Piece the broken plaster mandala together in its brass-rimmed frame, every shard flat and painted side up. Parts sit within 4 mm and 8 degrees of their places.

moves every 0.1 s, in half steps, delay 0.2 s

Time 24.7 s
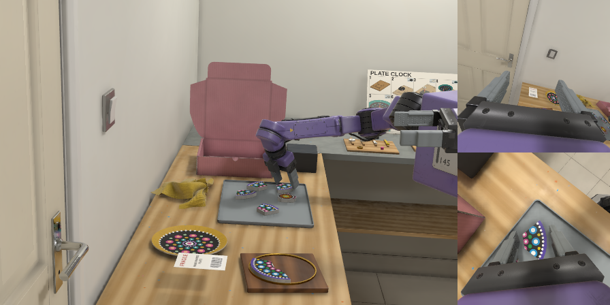C517 R554683780533588534573499431062e618626777 L584578563401507511511488599094e719588537

hold
R500500500500500500460
R500500500500500500460
R500500500500500500460
R500500500500500500490
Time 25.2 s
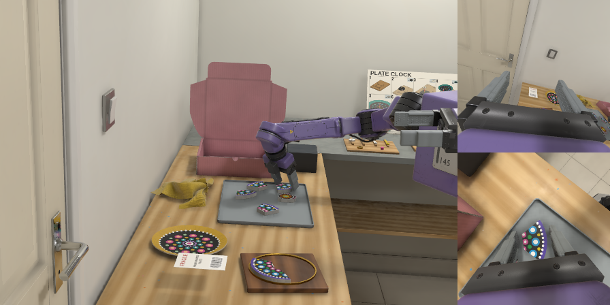C517 R554683780533588534573499432048e618627776 L584578563401507511511488599094e719588537

R500498500500500500490
R500492500500500500490
R500482500
R500472500
R500466500
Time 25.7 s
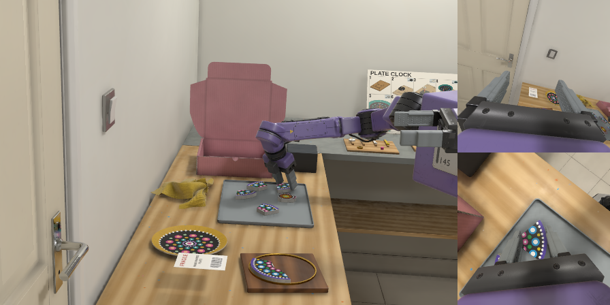C517 R554683780533588534573499431048e618627776 L584578563401507511511488599094e719588537

R500472500
hold
hold
hold
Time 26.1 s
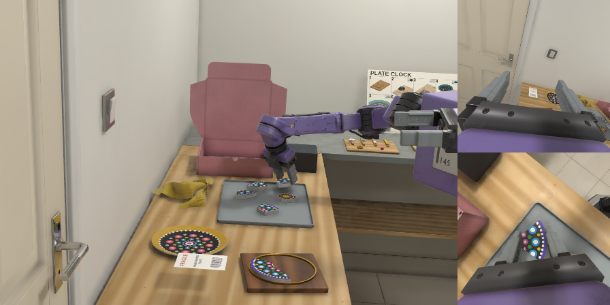C517 R554678780532588534573500432048e619624777 L584578563401507511511488599094e719588537

hold
R498492490500492500500
R493482479500482500500
R486476460500470500500
R482476443500464500500
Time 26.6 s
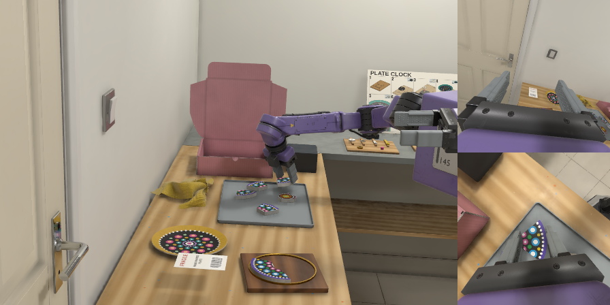C517 R554677779532588535574499433048e618623777 L584578563401507511511489599094e719588537

R479482429500456500500
R477484421500454500500
R476486419498450500500
R476488417498450500500
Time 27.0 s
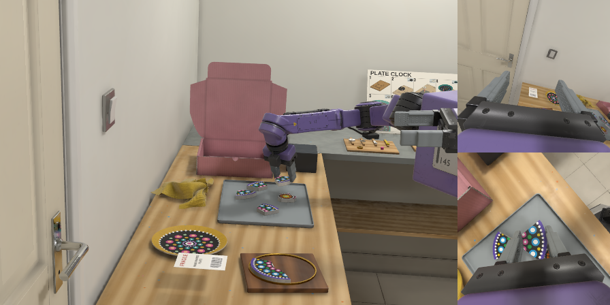C517 R551674770524588541587500450048e617621778 L584578563401507511511488599094e719588537

R476490417498450500500
R475492415500450500500
R476492417500450500500
R477492415500450500500
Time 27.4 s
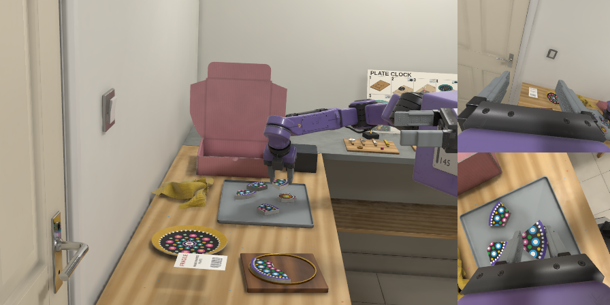C517 R547672756511588546597500477048e612619777 L584578563401507511511488599094e719588537

R477494415498450500500
R479494414498450500500
R479496414498450500500
R479496414500450500500
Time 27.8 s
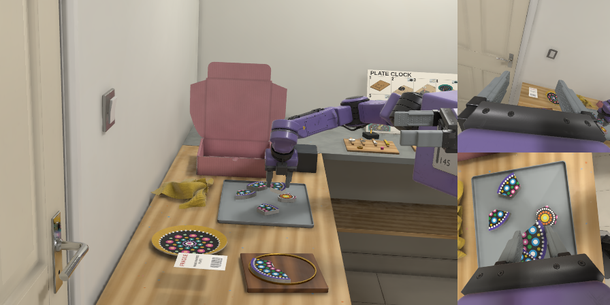C517 R543671742498588547600500506048e605617775 L584578563401507511511488599094e719588537

R479496414500452500500
R479496414500450500500
R481496412498450499500
R483496412498450499500
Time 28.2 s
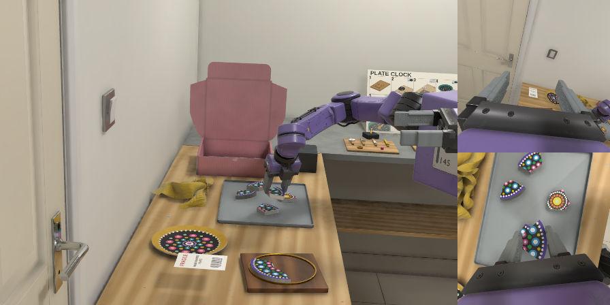C517 R539670728484588545594500533048e597613772 L584578563401507511510488599094e719588537

R483498412498450500500
R483498412498450500500
R485498411498450500500
R485498411498450500500
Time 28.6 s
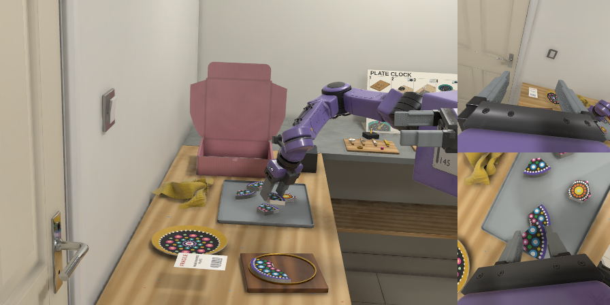C517 R536670714473588539581499559048e588606767 L584578563401507511510488599094e719588537

R486500411498450500500
R486500411498450500500
R486500411498450499500
R486500411498450499500
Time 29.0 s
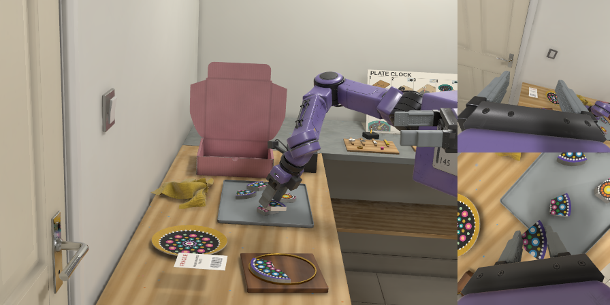C517 R534670699463588529561499579048e580597760 L584578563401507511510488599094e719588537

R488500410498450499500
R490502410498450500500
R490502410498450500500
R490502410500450500500
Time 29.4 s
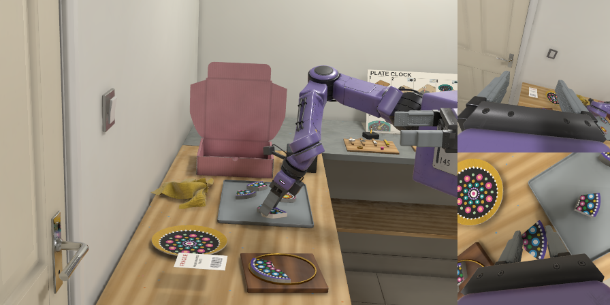C517 R532670685457588517536499593048e574592752 L584578563401507511510488599094e719588537

R490502410500450500500
R492502409498448500500
R492504409498448500500
R495504411498450500500
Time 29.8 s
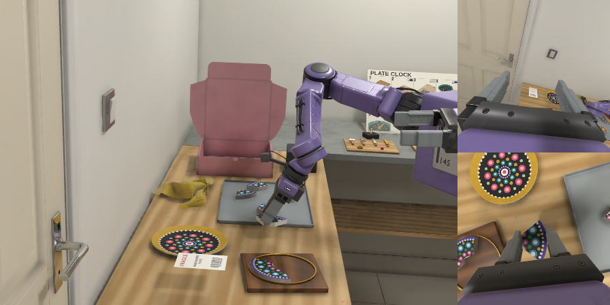C517 R530670670454588505508499600048e569588744 L584578563401507511510488599094e719588537

R495504411498450500500
R497506412498450500500
R497508412498450500500
R498510414498450500500
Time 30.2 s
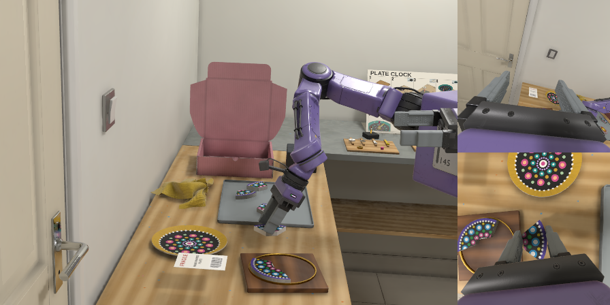C517 R530671655454588491479499598048e565587736 L584578563401507511510488599094e719588537

R498512416498450500500
R498514422498454500500
R499518438498460500500
R499518455498468500500
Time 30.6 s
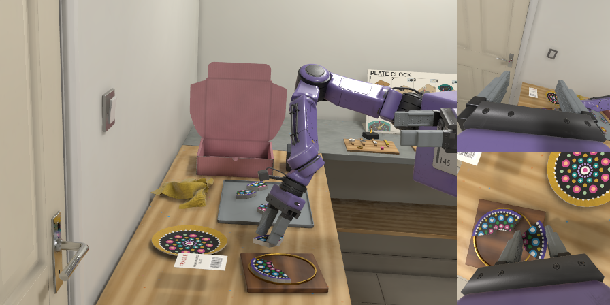C517 R529673641459588478453499588048e562587729 L584578563401507511510488599094e719588537

R500514473500480500500
R499508488500490500500
hold
hold
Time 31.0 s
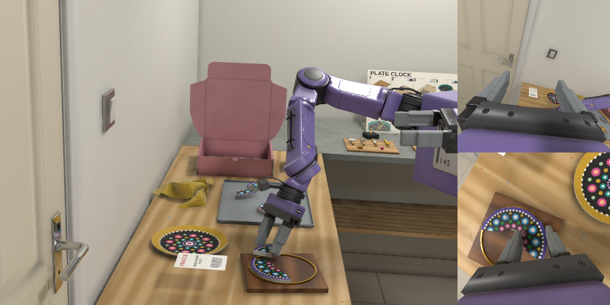C517 R529676634463588471438500579048e561589723 L584578563401507511511488599094e719588537

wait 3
R502502500
R502506500
R502510500
R500512500
R500512500
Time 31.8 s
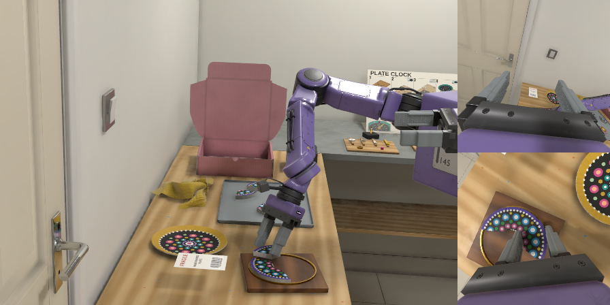C517 R529677633463588471438500578048e561590723 L584578563401507511511488599094e719588537

R500512500
R500514500
R500516500
R500512500
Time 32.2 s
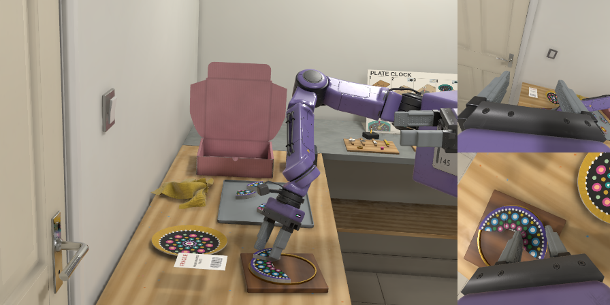C517 R529679633463588471438500578048e560590722 L584578563401507511511488599094e719588537

hold
hold
hold
R500500500500500500510
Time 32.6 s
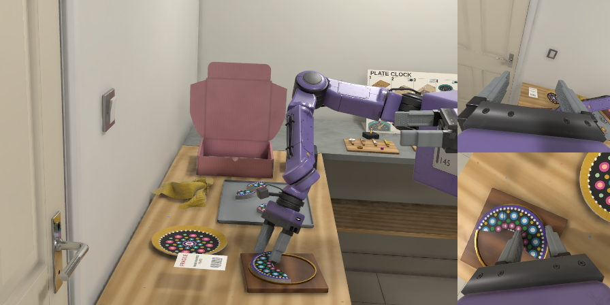C517 R529681633463588471438500578048e560591722 L584578563401507511511488599094e719588537

R500500500500500500507
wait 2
R500498500
R500486500
R501470504500500500505
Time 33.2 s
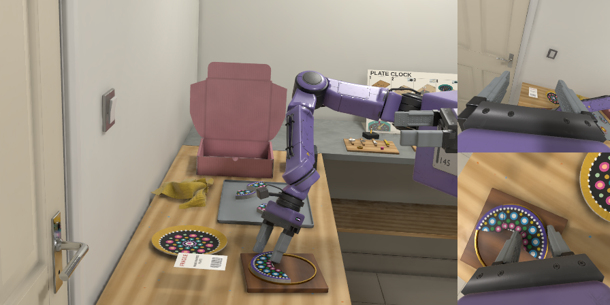C517 R529681633463588471438500578055e560591722 L584578563401507511511488599094e719588537

R498460519499500502500e509492537
R497460538497502503500e515492554
R492466570495504505500e525500585
R488472595494504508500
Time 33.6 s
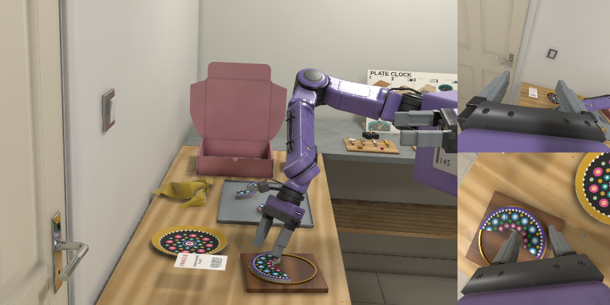C517 R529676634463588471438499578060e561590724 L584578562401507511511488599094e719588537

R486478619494506508500
R486482629494506508500
R486486635494506510500
R486490635494506510500
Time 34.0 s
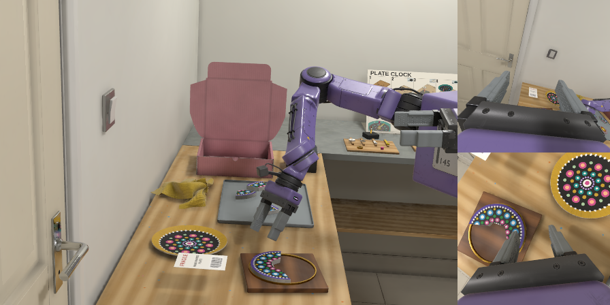C517 R527672650458585469440500580060e566591740 L584578563401507512511488599094e719589537

R486492635494506510500
R486494635494506508500
R486496637494506508500
R485498640494506508500e642590568
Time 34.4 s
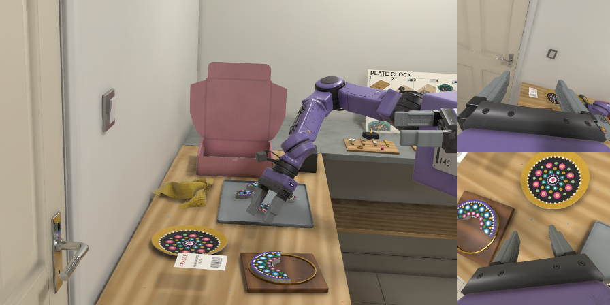C517 R525669672453582467442500582060e581601762 L584578563401507512511488599094e719589537

R483500640496506509500
R483502642496506509500
R483502640496506509500
R485504640496506507500
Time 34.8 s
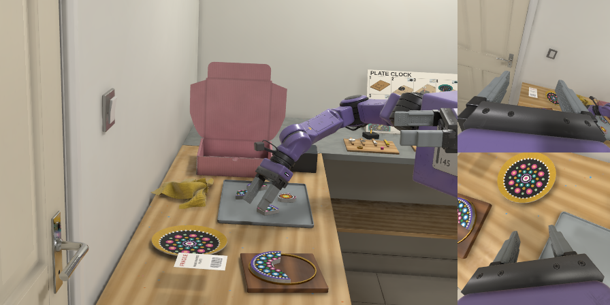C517 R523669695448578465445501583060e605617775 L584578563401507512511488599094e719589537

R485504640496506507500
R485506640496506507500
R485508640498506507500
R484510636498506507500
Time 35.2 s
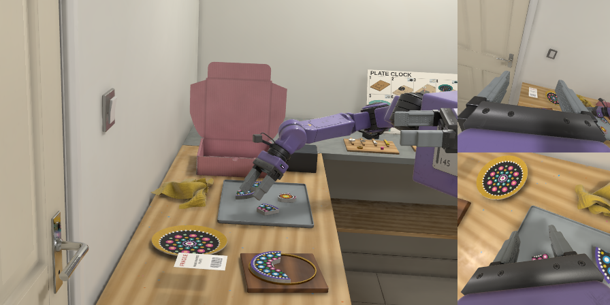C517 R520670718444575465447501585060e622622778 L584578563401507511511488599094e719589537

R484514629498504507500
R486516621498504507500
R489518606
R491520589499502504500
